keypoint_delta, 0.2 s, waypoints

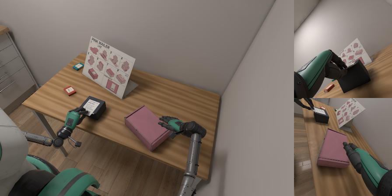R 165 811 472, -14 99 -5, -38 -1 93, 29, tips 55 104 74, 27 143 97, 4 153 102, -17 145 97, -40 123 85. L -314 855 632, 32 48 82, -16 88 -45, 0, tips 15 -39 124, 20 -51 126, 4 -52 124, -13 -50 123, -27 -49 109. Base. Camera 937, 5 74 67, 100 -6 0

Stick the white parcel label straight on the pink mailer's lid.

R500500501498500503502500495t500500500i500500501m500500500r500499501 L500499500500505498501497502t501487496i499510496m500501500r501506498l500499500 B500500500
